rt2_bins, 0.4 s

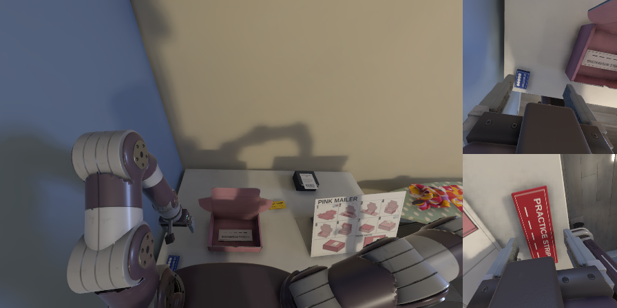R 180 -574 812, 0 -1 -100, -100 9 0, 84. L 294 218 971, 0 0 -100, 0 -100 0, 94. Base. Camera 24 0 1655, 73 1 -69, 2 -100 0

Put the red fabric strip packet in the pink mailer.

0 128 128 116 128 128 128 26 128 128 128 128 128 128 1 128 128 128
